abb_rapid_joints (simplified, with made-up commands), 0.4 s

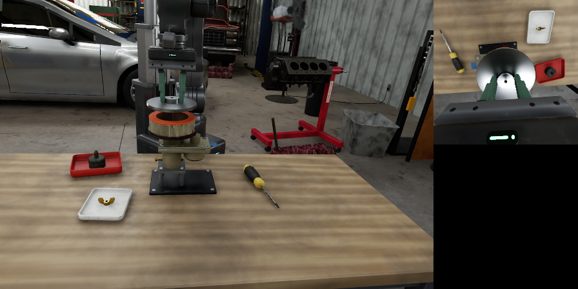R joints 44 15 83 0 82 -1, 315 -334 249, 0 0 -100, -68 -73 0, 35. Torso joints 385. Base. Camera 863 -846 439, -56 73 -39, 77 63 7
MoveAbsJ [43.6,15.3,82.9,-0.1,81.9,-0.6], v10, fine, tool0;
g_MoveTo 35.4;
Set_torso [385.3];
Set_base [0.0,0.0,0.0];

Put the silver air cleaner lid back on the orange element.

MoveAbsJ [43.5,15.4,83.0,-0.1,81.6,-0.5], v10, fine, tool0;
g_MoveTo 25.4;
Set_base [0.1,0.1,0.0];
